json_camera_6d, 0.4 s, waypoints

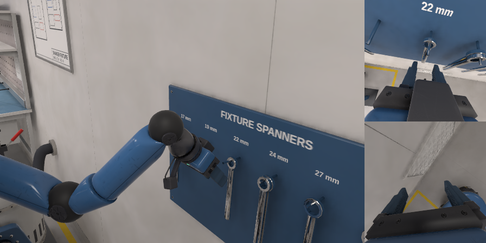R -4 585 855, 31 79 52, -9 57 -82, 94. L 84 141 800, 53 57 63, 60 27 -75, 40. Camera 1732, 0 -94 -33
{"right": {"position": [-0.004, 0.585, 0.855], "rotation": [0.948, -0.204, -0.245, -0.088, 0.572, -0.816], "gripper": 0.094}, "left": {"position": [0.084, 0.141, 0.800], "rotation": [0.596, -0.777, 0.203, 0.604, 0.267, -0.751], "gripper": 0.040}}

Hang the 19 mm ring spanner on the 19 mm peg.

{"right": {"position": [-0.004, 0.586, 0.855], "rotation": [0.948, -0.204, -0.246, -0.088, 0.572, -0.815], "gripper": 0.094}, "left": {"position": [0.127, 0.149, 0.837], "rotation": [0.596, -0.777, 0.202, 0.603, 0.267, -0.752], "gripper": 0.040}}
